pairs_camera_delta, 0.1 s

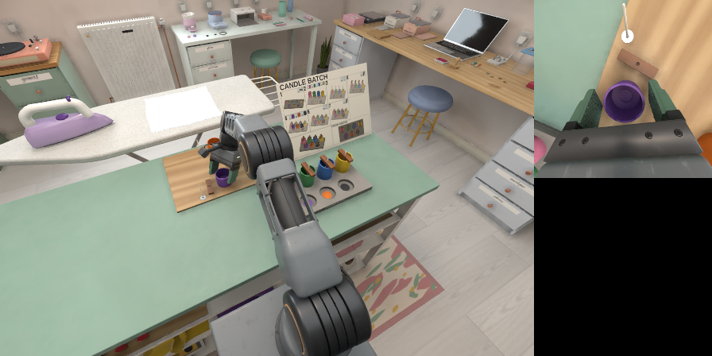R -159 -12 864, -24 89 38, -85 -39 36, 72. Base. Head -26 48. Camera 687, 0 -67 -74

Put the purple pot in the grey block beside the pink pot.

position x=+0 y=+6 z=+7 rotation rx=+0.1 ry=+0.0 rz=+0.0 | base forward=+0 left=+0 turn_left=+0.0
